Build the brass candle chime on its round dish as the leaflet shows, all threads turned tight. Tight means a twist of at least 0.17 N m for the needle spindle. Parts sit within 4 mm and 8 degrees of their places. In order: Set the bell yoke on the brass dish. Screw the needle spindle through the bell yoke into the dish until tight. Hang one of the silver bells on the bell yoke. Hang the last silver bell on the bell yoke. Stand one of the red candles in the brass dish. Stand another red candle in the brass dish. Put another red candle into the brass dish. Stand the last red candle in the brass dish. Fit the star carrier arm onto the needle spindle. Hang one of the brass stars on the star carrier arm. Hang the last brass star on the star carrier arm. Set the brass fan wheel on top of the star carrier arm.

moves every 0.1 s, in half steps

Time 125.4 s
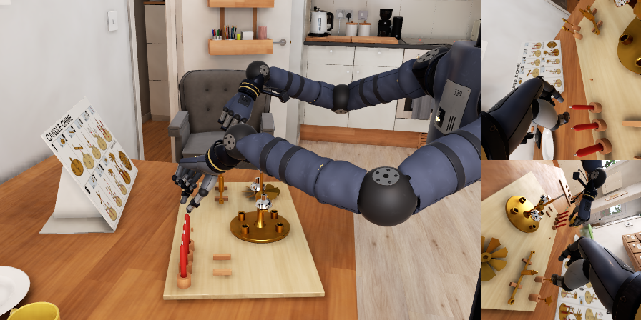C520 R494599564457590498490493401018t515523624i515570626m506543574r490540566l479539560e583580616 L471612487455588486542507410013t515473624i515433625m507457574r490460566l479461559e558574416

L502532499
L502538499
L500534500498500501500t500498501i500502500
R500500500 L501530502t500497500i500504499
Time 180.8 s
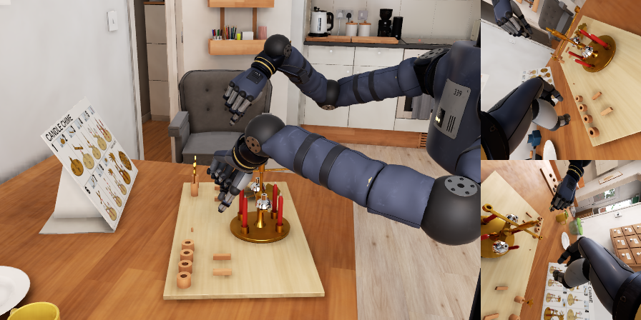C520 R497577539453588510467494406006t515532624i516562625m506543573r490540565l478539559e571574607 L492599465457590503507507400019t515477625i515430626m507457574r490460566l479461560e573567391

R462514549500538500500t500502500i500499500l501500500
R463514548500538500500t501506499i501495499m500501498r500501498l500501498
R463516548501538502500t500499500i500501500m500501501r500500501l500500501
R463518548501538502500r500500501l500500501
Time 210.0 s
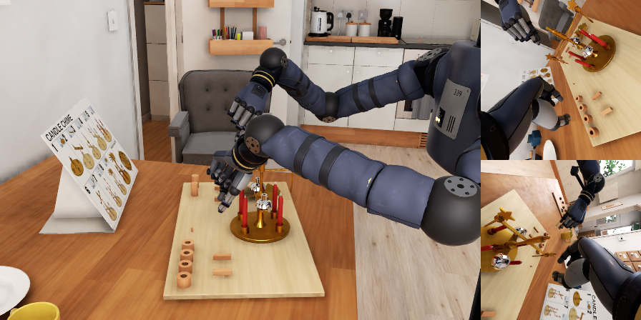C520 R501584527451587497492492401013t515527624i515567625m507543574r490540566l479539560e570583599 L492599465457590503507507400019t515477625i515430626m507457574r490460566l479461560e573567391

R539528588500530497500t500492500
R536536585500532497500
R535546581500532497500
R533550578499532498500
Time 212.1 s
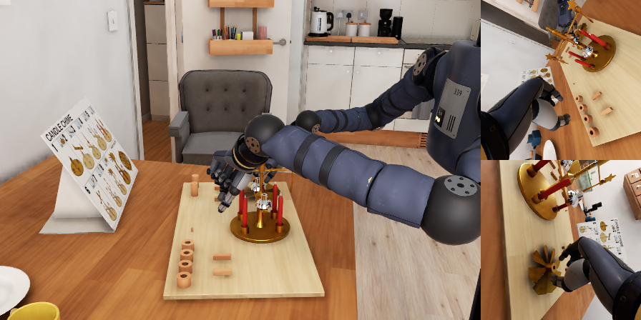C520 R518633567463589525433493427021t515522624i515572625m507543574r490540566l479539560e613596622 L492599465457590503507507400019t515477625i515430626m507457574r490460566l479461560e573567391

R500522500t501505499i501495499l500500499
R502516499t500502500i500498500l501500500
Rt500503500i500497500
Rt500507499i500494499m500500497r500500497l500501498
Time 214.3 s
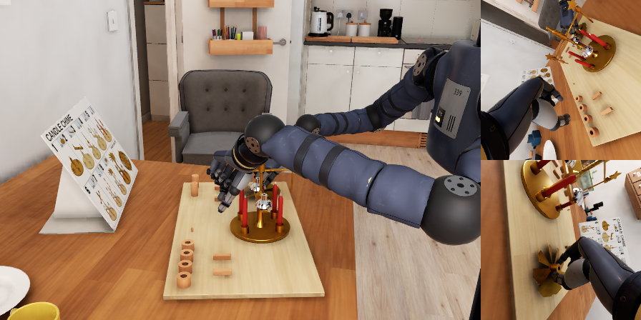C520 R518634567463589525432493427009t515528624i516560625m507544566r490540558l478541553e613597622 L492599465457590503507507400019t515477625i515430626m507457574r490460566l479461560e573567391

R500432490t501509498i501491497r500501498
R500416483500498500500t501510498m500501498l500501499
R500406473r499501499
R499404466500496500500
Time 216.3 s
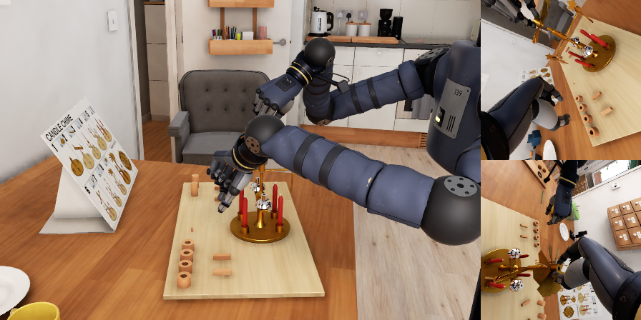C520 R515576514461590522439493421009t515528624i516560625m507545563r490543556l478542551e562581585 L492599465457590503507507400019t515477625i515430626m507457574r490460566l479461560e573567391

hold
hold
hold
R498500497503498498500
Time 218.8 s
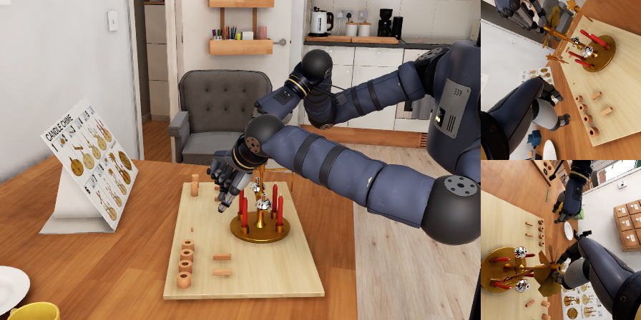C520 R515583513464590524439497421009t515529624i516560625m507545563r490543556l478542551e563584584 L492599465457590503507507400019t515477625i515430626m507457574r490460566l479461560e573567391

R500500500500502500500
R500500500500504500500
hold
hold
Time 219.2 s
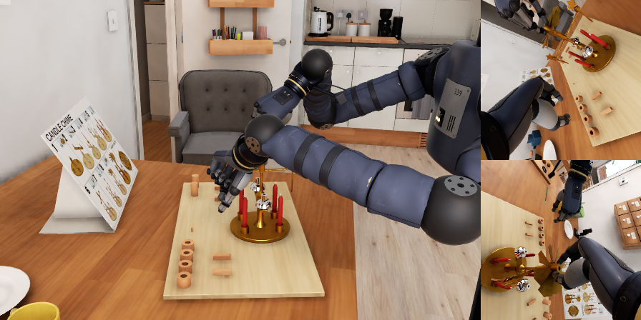C520 R515583513464590525438497422009t515529624i516560625m507545563r490543556l478542551e563584584 L492599465457590503507507400019t515477625i515430626m507457574r490460566l479461560e573567391

hold
Rt501505499i501496499
Rt501500500i500499500
Rt500498500i500501500
Rt500497500i500502500
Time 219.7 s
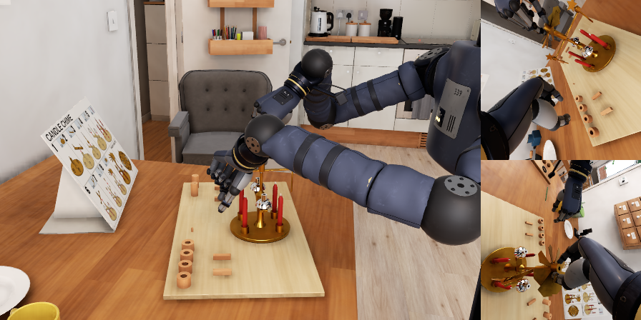C520 R515583513464590525438497422011t515527624i515561625m507545563r490543556l478542551e563584584 L492599465457590503507507400019t515477625i515430626m507457574r490460566l479461560e573567391

Rt500497500i500504500
Rt500495500i500508500m500500502r500499502l500499501
Rt500497500m500497504r500496503l500500503
Rt500499500m500498507r500499505l500499503
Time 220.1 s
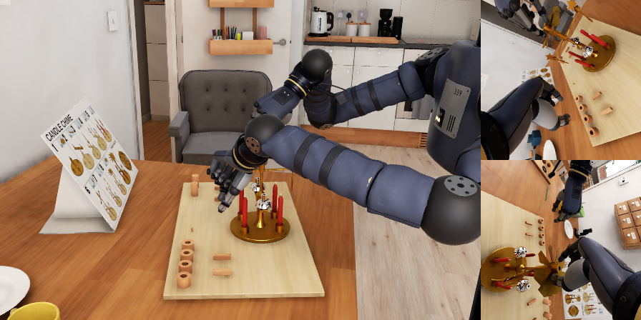C520 R515583513465590525438497422018t515522624i516569625m507543566r490540558l478541553e563584584 L492599465457590503507507400019t515477625i515430626m507457574r490460566l479461560e573567391

Rm499499507r500499503l501498506
Ri499501500m499501506r500500502
Rr499501504l500500503
Rr499501504l500500502
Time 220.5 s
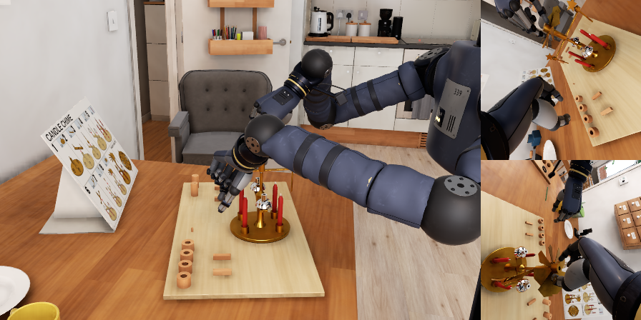C520 R515583513465590525438497422019t515523624i515571625m506543573r490541563l478540558e563584584 L492599465457590503507507400019t515477625i515430626m507457574r490460566l479461560e573567391

Rm500501501
hold
R500490500r500499501
R500472500m500500501
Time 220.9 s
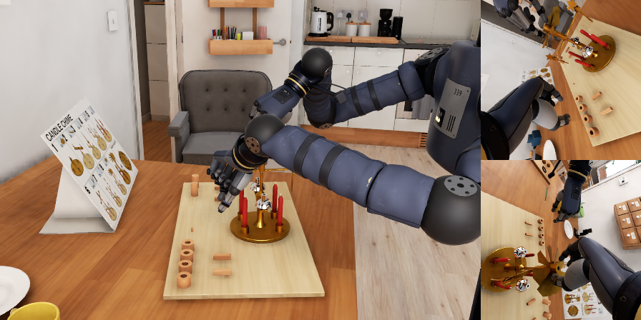C520 R515582513465590525438497422019t515523624i515571625m506543574r490541565l478539559e563583584 L492599465457590503507507400019t515477625i515430626m507457574r490460566l479461560e573567391

R498460507498496501500
R493456520498492501500
R485476544500486500500r500500501
R475512566500480500500
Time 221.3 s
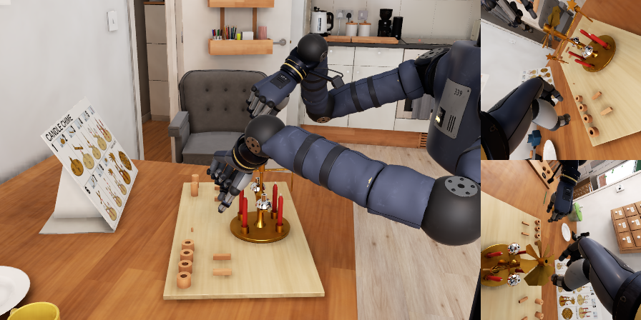C520 R512575519462590522444497417019t515523624i515571625m506543574r490540566l478539559e562579587 L492599465457590503507507400019t515477625i515430626m507457574r490460566l479461560e573567391

R468540581497476500500i500499500
R468550584497472500500
R469552583498472501500
R468554581498472501500
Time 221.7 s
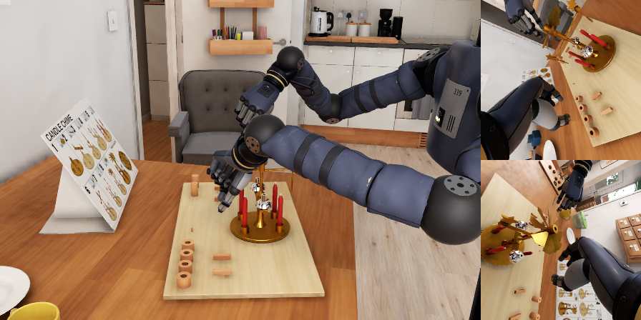C520 R505586536459590512462495408019t515523624i515571625m506543574r490540566l478539559e573585603 L492599465457590503507507400019t515477625i515430626m507457574r490460566l479461560e573567391

R468552581497472500500
R468550584497474500500
R468544584498474501500
R468538581498476501500
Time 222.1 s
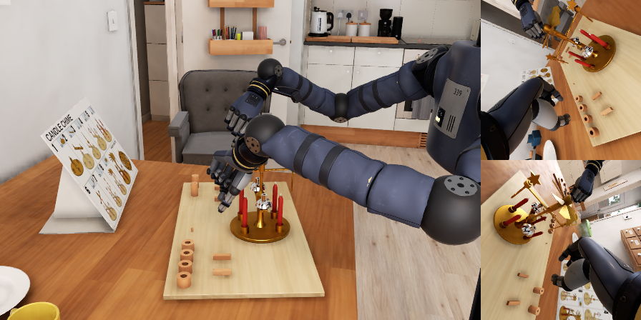C520 R498596554457590502481493402019t515523624i515571625m506543574r490540566l478539559e582586611 L492599465457590503507507400019t515477625i515430626m507457574r490460566l479461560e573567391

R470526570500482500500
R478516554500488500500
R488506534500492500500
R495500514
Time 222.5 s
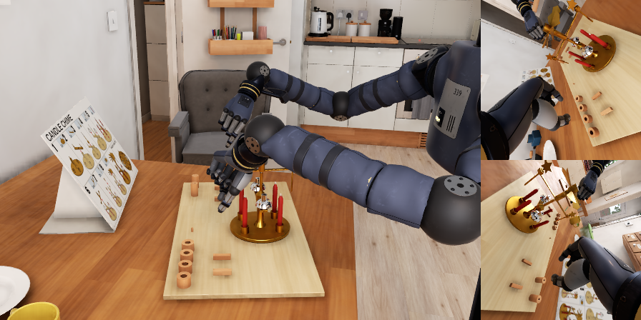C520 R494599564457590498489493401019t515523624i515571625m506543574r490540566l478539559e583585613 L492599465457590503507507400019t515477625i515430626m507457574r490460566l479461560e573567391

hold
hold
R500500500
hold
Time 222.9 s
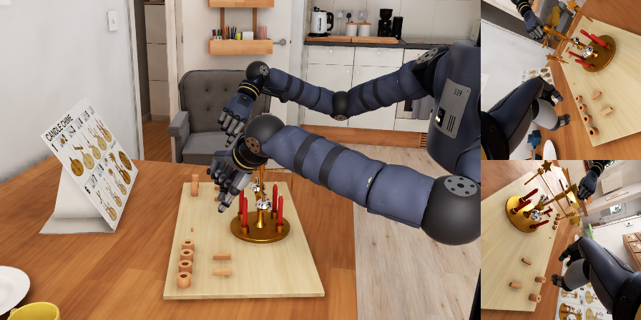C520 R494599564457590498489493401019t515523624i515571625m506543574r490540566l478539559e583585613 L492599465457590503507507400019t515477625i515430626m507457574r490460566l479461560e573567391

hold
hold
hold
hold
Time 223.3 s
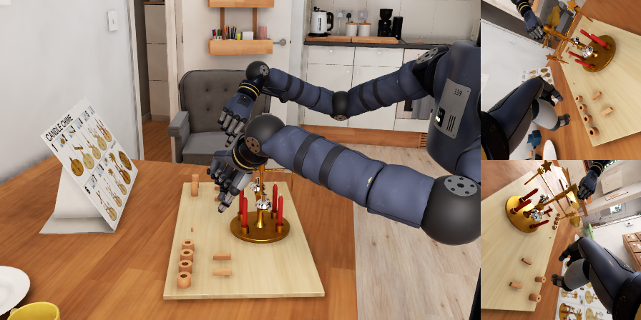C520 R494599564457590498489493401019t515523624i515571625m506543574r490540566l478539559e583585613 L492599465457590503507507400019t515477625i515430626m507457574r490460566l479461560e573567391

hold
hold
hold
hold
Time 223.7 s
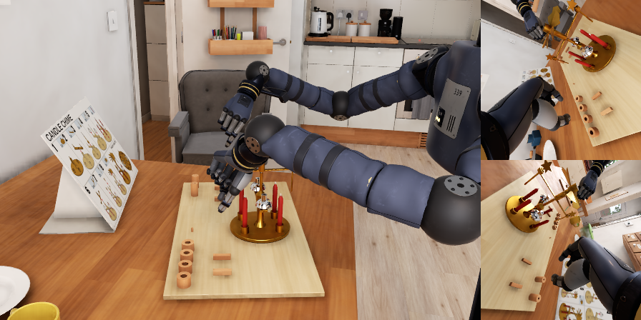C520 R494599564457590498489493401019t515523624i515571625m506543574r490540566l478539559e583585613 L492599465457590503507507400019t515477625i515430626m507457574r490460566l479461560e573567391

done
